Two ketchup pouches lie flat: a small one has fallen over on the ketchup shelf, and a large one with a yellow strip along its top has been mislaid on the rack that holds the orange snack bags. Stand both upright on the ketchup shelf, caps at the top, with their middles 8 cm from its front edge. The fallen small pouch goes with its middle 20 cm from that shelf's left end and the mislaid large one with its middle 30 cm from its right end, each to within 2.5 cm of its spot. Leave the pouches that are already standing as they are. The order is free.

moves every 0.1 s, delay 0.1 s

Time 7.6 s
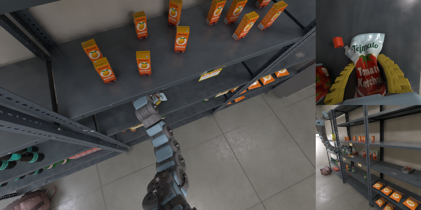C569 R500714343529590532566505425030e508657273

R485480493513495495500
R484479490515495494500
R483477488516494494500
R483478487515494494500
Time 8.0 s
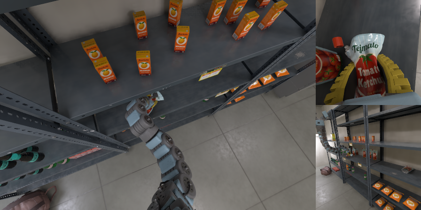C569 R494706339533578552573514433029e508660263

R485479488515494494500
R485479489515494494500e503505479
R485481488515494494500
R484481489515493495500
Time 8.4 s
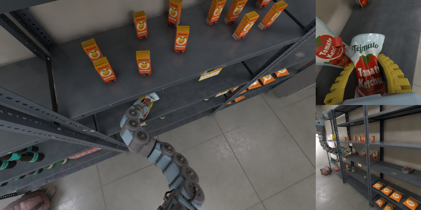C569 R486696332533558574581522446029e511662250

R484482489515493495500
R483483491515492495500
R483486491515492494500
R484487491515492494500
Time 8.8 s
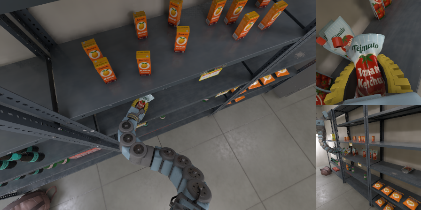C569 R480689328528539587588526460029e513663247

R483487491515492495500
R485489491514492495500
R485490492514492494500
R484490492514492494500
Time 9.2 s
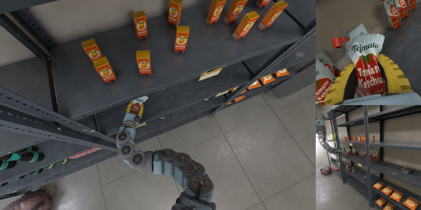C569 R472684323517513598595525480029e515666246

R484492492514492495500
R486493492514493495500
R485493492514492494500
R484494492514492494500e501512496
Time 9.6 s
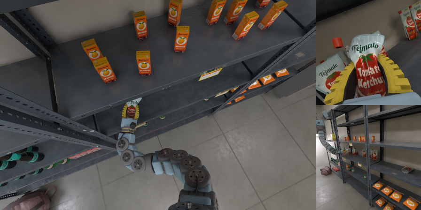C569 R466681320507493600598520495029e515669246

R485495493514492495500e500516491
R485497492514491495500
R486499494514491494500
R486502495513492494500
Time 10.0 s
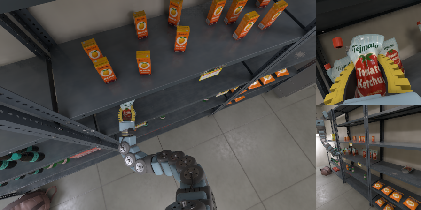C569 R459679317492470595599511512029e515674245

R486504495512492495500
R489508499509494496500
R493512503505497497500
R494513505502499499500
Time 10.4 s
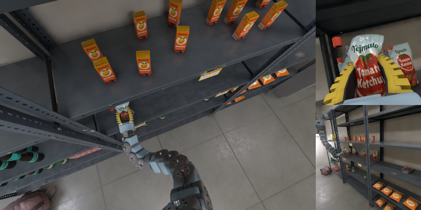C569 R454682315480455587597501523028e513679246

R496513505
R498512505
R500510505498501500500
R500505503
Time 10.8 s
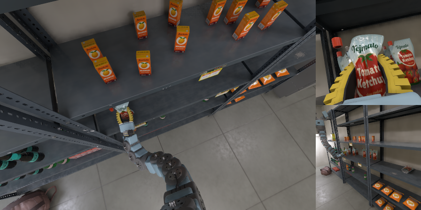C569 R453689318479454586597500523028e506682243

hold
R500501500499500500500
hold
hold
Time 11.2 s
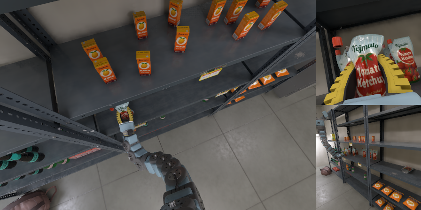C569 R452689318480456587597500523028e506682243

hold
hold
hold
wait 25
R500499500
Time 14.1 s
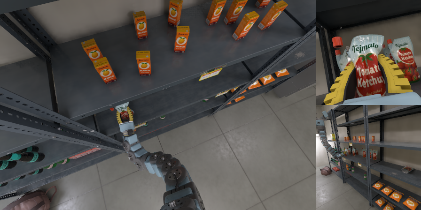C569 R452689318480456587597500523028e506682243

hold
hold
hold
R500500500500500500535
R500501500
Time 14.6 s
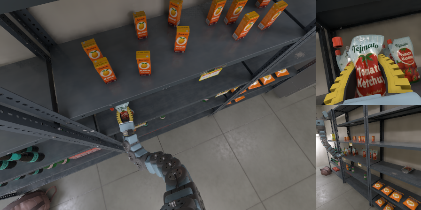C569 R452689318480456587597500523028e507682243

hold
hold
R500500500500500500528
hold
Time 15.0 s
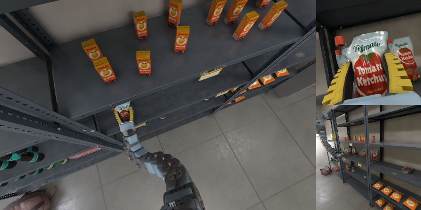C569 R452689318479456587597500523065e506682243

hold
hold
hold
R501501493501500500500
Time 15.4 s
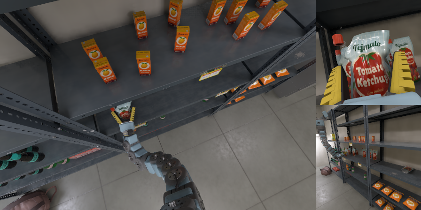C569 R452689318479456587597500523092e507682243

R503503481501501500500
R505505469501502500500
R506503462
R509500459501499501500e519505479
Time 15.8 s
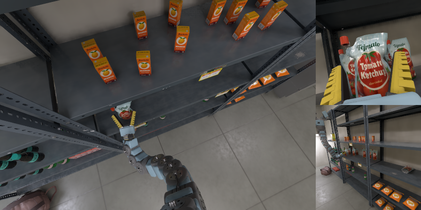C569 R454690310481455587598500522092e508683239

R514497457499496500500e531504475
R517491462498493499500e544498479
R519484471496489498500e554490486
R520481477496486497500e560484490
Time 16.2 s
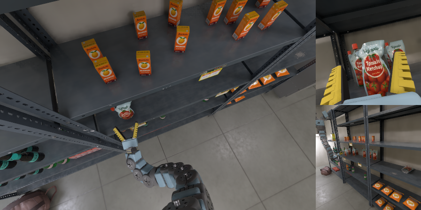C569 R459688292476458588596501527092e522684230

R521478478495485497500e562479489
R520475478495483497500e562474486
R519473476494482496500e560469483
R518474473494483495500e556466483
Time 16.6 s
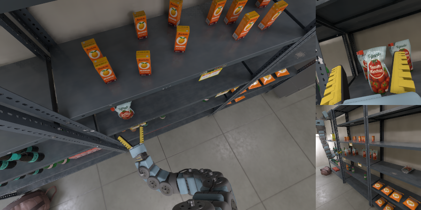C569 R467679282456468584589500547092e548675223

R515474471494482496500e550464488
R509472467495482499500
R504471463496484501500
R499474465498488503500
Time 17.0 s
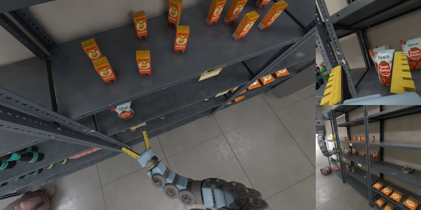C569 R474667269436480574575502566092e569660216

R494480468499491503500
R492488476499494501500
R492495484499496499500
R495499491500497499500
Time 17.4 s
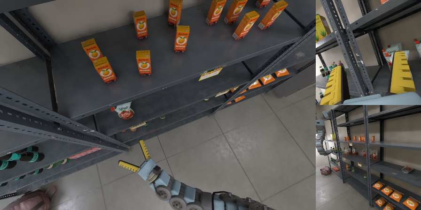C569 R472658257428481567567507574092e573655201

hold
hold
hold
hold
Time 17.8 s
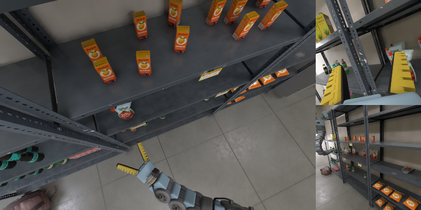C569 R471658254426482565565506576092e572655198

hold
hold
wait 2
B500499500
B500496499
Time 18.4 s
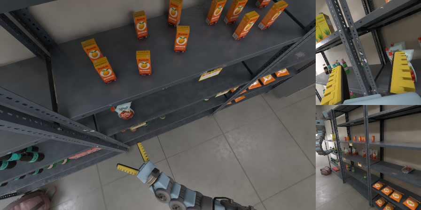C569 R471658254426482565565506576092e572655198

B500493498
B500489496
B500485495
B500481494
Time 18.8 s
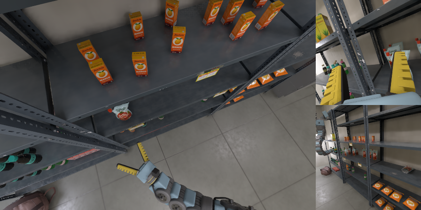C569 R471658254426482565565506576092e572655198

B500478493
B500474492
B501470491
B501467490
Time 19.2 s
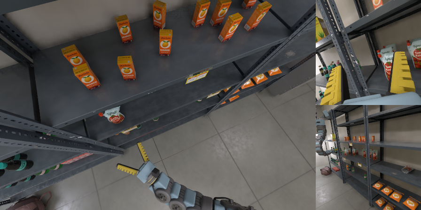C569 R471658254426482565565506576092e571655198

B501464489
B502461488
B502458487
B502455486
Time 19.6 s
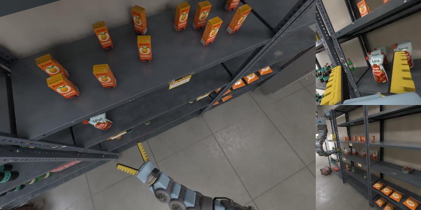C569 R471658254426482565565506576092e570655197

B503451486
B504448485
B505446484
B506444483
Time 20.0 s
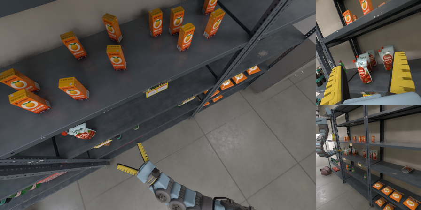C569 R471658254426482565565506576092e570655197

B507441482
B508438481
B509436481
B510435480
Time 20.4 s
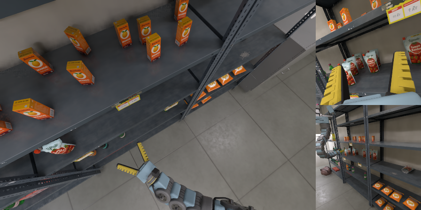C569 R471658254426482565565506576092e569655197

B511434480
B513432480
B515431479
B516430478
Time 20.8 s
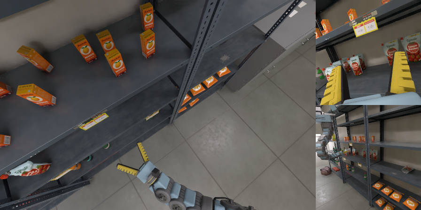C569 R471658254426482565565506576092e569655196

B517429478
B518429479
B519429479
B521429478
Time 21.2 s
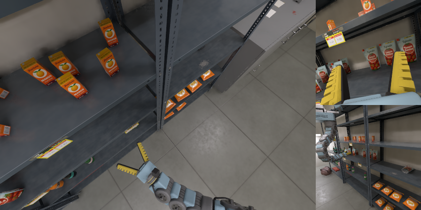C569 R471658254426482565565506576092e569655196

B523429478
B523429478
B524430478
B526431478
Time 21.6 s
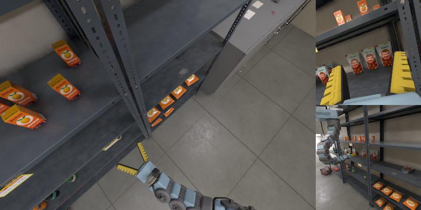C569 R471658254426482565565506576092e569655196

B526432478
B527433479
B528436479
B528437480
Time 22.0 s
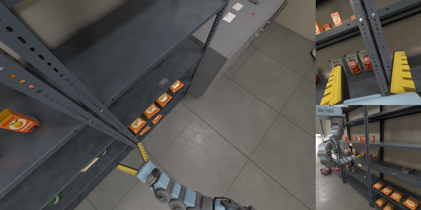C569 R471658254426482565565506576092e570655196

B528439480
B529442480
B529444481
B528446482
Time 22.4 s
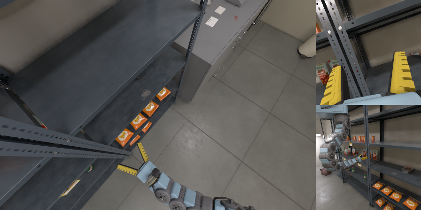C569 R471658254426482565565506576092e570655196

B528448482
B528451483
B527453484
B526456485
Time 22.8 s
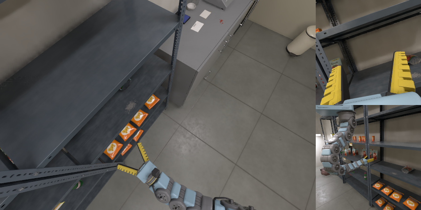C569 R471658254426482565565506576092e570655196

B526459485
B524462486
B522465487
B521468488
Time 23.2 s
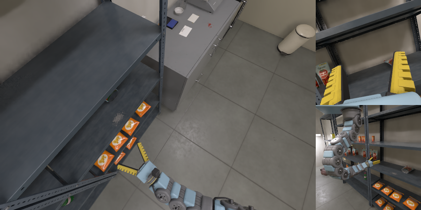C569 R471658254426482565565506576092e571655197

B520470489
B519473490
B517477491
B514480492
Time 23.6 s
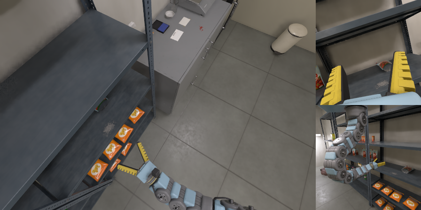C569 R471658254426482565565506576092e572655197

B512482493
B511485494
B509488496
B507491497
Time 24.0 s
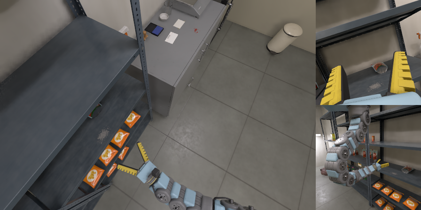C569 R471658254426482565565506576092e572655198

B505495498
B502497499
hold
hold
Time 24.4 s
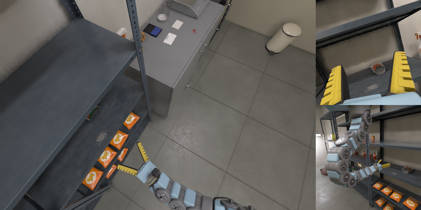C569 R471658254426482565565506576092e572655198

hold
hold
hold
R500503500
R500509500e500509500
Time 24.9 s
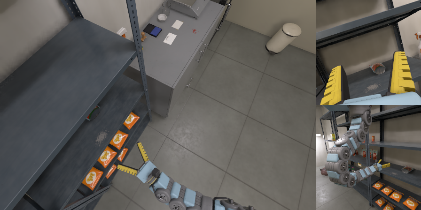C569 R471658254426482565565506576092e572655198

R500517500e500517500
R500522500e499522498
R500526499e498524497
R500522500e499521499
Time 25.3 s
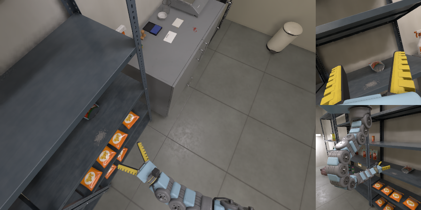C569 R471659254426482565565506576092e572655198

R499517500e500518499
R499517499e500519499
R500516500e502518502
R501509500e502511503
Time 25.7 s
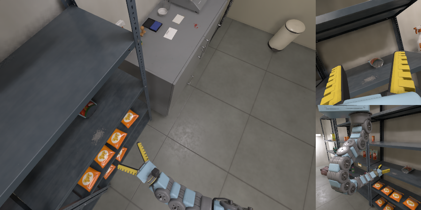C569 R471659254426482565565506576092e572656198

R500502500e501504502
hold
hold
hold
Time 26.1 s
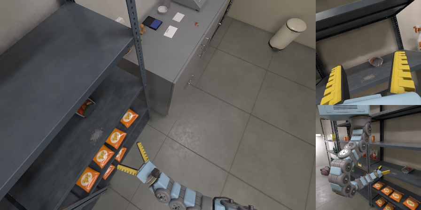C569 R471657254426482565565506576092e572655199

R488505501500500499500
R474509503501500498500e474516493
R463510505501499497500e466520496
R459511506500498496500e462520498
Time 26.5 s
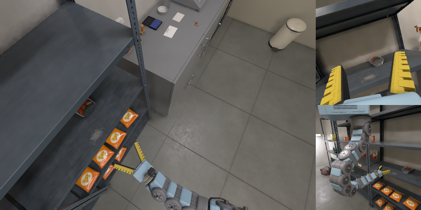C569 R465660255426482565565505576092e567659197

R454511509500497496500e458520501
R453513511500496495500e457518503
R455513516500495494500
R456513520500494492500
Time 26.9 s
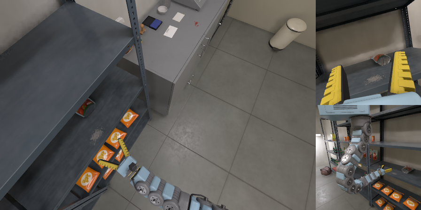C569 R445665259423485562563501578092e548668198

R458512524499494492500
R459511527498493492500
R462510531498492491500
R464510533498492490500
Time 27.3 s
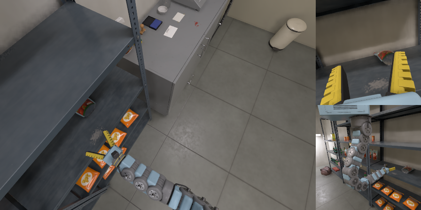C569 R426670270417492556556495583092e530674207

R466509535497491490500
R468508536495491490500e469497543
R471507539494491489500
R472507540494491488500
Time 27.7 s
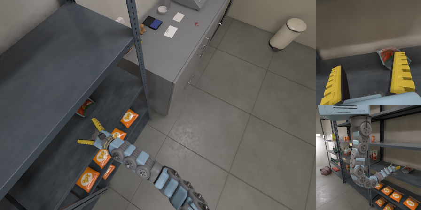C569 R410674285411504545545492589092e516674226

R474504542493492488500
R475503542492493487500
R475504541491494485500
R475503540490496484500e465471556
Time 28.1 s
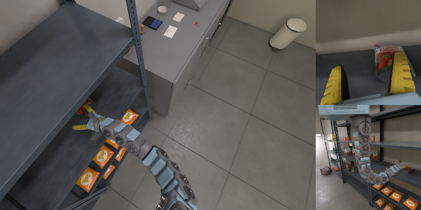C569 R397676304408523533532494594092e502669248

R474504538489499481500e467460559
R475505537489502479500e461453555
R476506532489505478500e454454541
R480509525489507478500
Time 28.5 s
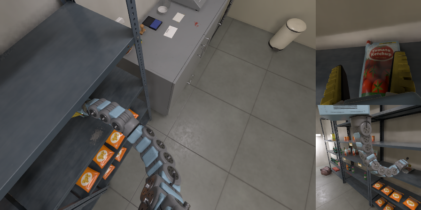C569 R385678321416549525529501596092e486654272

R483512519490509479500
R487514516491511479500
R490514513493511480500
R494513508494510482500
